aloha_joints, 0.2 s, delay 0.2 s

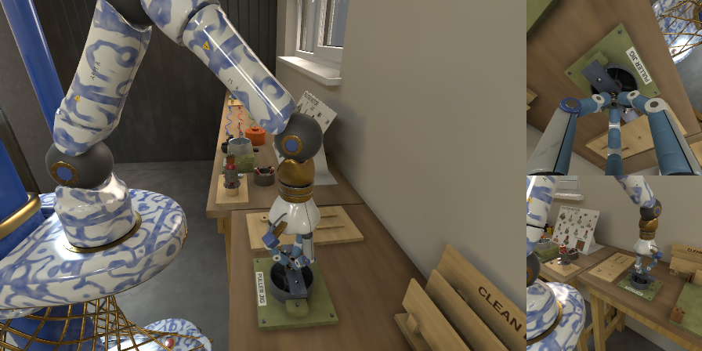R joints 2 26 -17 110 11 45 -142, 480 -117 92, 2 0 -100, -45 89 -1, 14, tips 0 -15 146, 13 7 146, -14 9 147. Torso joints 535. Base. Camera 400 -502 479, 5 89 -46, 100 -5 0
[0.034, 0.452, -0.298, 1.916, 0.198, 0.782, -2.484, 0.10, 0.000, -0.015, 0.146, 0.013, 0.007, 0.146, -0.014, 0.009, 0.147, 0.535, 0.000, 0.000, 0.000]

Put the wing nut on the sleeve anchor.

[-0.157, 0.488, -0.528, 1.920, 0.332, 0.807, -1.668, 0.00, 0.000, -0.009, 0.143, 0.006, 0.004, 0.143, -0.005, 0.002, 0.142, 0.536, 0.000, 0.000, 0.000]
